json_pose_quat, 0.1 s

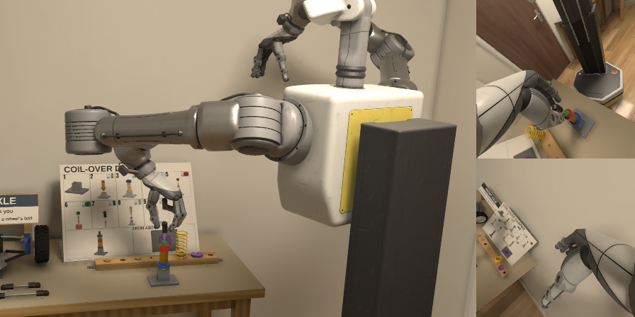R 525 -203 584, 0 0 -100, 100 0 0, 104, tips 9 -10 133, 25 112 135, 7 113 135, -11 113 131. L 553 129 168, 0 1 -100, 72 69 1, 24, tips 15 -31 134, 25 -72 135, 6 -72 135, -11 -44 66. Base. Camera -839 1092 734, 74 -64 -21, -65 -76 6
{"right": {"position": [0.525, -0.203, 0.584], "rotation": [0.001, -0.707, -0.707, 0.000], "gripper": 0.104, "thumb": [0.009, -0.010, 0.133], "index": [0.025, 0.112, 0.135], "middle": [0.007, 0.113, 0.135], "ring": [-0.011, 0.113, 0.131]}, "left": {"position": [0.553, 0.129, 0.168], "rotation": [0.001, -0.394, -0.919, -0.006], "gripper": 0.024, "thumb": [0.015, -0.031, 0.134], "index": [0.025, -0.072, 0.135], "middle": [0.006, -0.072, 0.135], "ring": [-0.011, -0.044, 0.066]}, "base": [0.000, 0.000, 0.000]}

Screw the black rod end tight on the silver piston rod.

{"right": {"position": [0.525, -0.203, 0.583], "rotation": [0.001, -0.707, -0.707, 0.001]}, "left": {"position": [0.552, 0.130, 0.169], "rotation": [-0.001, -0.165, -0.986, -0.001], "gripper": 0.023, "thumb": [0.015, -0.032, 0.134], "index": [0.026, -0.070, 0.136], "middle": [0.007, -0.070, 0.135], "ring": [-0.011, -0.043, 0.071]}}
